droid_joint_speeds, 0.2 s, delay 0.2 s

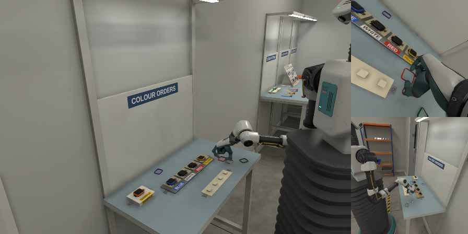R joints -13 14 114 -10 -71 41, 365 -343 52, 0 0 -100, 83 -55 0, 20, tips 17 22 107, 17 70 108, 6 44 64, -10 40 57, -21 40 52. Torso joints 447. Base. Camera 560 794 694, 4 -94 -33, -100 -3 -4

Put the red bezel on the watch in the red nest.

[0.83, -0.18, -0.98, -0.13, 0.17, -0.10, 0.94, 0.000, 0.000, 0.000, 0.000, 0.000, 0.000, 0.000, 0.005, -0.001, 0.000, 0.000, 0.000, -0.002, 0.006, -0.002, 0.000, 0.000, 0.000, 0.00]
